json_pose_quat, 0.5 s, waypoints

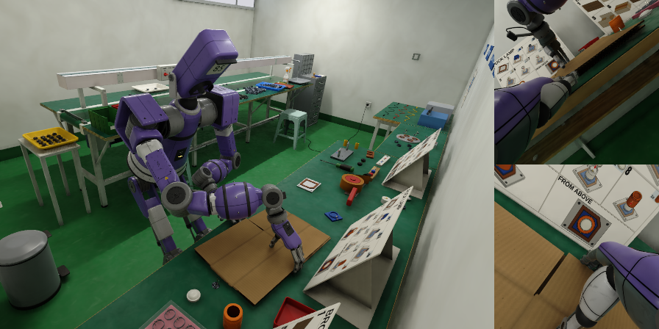R 635 -45 824, -13 0 -99, 99 -2 -13, 96, tips 15 -6 124, 21 112 121, 3 109 124, -14 109 119. L 324 -12 759, 39 -4 -92, -92 10 -39, 27, tips 55 -103 75, 27 -144 97, 3 -148 108, -19 -144 98. Base. Camera 933 -704 1522, -53 71 -46, 77 63 8
{"right": {"position": [0.635, -0.045, 0.824], "rotation": [0.045, -0.714, -0.697, 0.048], "gripper": 0.096, "thumb": [0.015, -0.006, 0.124], "index": [0.021, 0.112, 0.121], "middle": [0.003, 0.109, 0.124], "ring": [-0.014, 0.109, 0.119]}, "left": {"position": [0.324, -0.012, 0.759], "rotation": [0.132, -0.654, 0.730, -0.148], "gripper": 0.027, "thumb": [0.055, -0.103, 0.075], "index": [0.027, -0.144, 0.097], "middle": [0.003, -0.148, 0.108], "ring": [-0.019, -0.144, 0.098]}, "base": [0.000, 0.000, 0.000]}

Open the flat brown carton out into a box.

{"right": {"position": [0.637, -0.046, 0.825], "rotation": [0.042, -0.715, -0.696, 0.046], "gripper": 0.075, "index": [0.021, 0.080, 0.128], "middle": [0.005, 0.085, 0.125], "ring": [-0.012, 0.090, 0.123]}, "left": {"position": [0.332, -0.013, 0.759], "rotation": [0.137, -0.657, 0.726, -0.151], "gripper": 0.030, "thumb": [0.056, -0.104, 0.075], "index": [0.027, -0.143, 0.097], "middle": [0.007, -0.155, 0.100], "ring": [-0.016, -0.143, 0.099]}}
